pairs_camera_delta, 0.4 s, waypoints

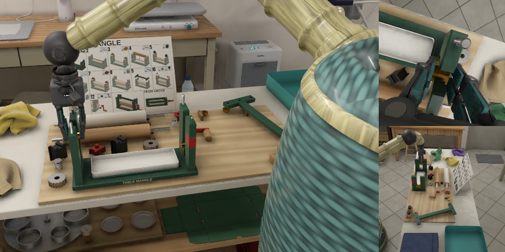R -318 12 1071, -1 88 48, -97 10 -21, 30. Base. Camera 706, 2 -87 -49

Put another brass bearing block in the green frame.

position x=-1 y=+45 z=+26 rotation rx=-0.1 ry=+0.0 rz=+0.2 grip=-10
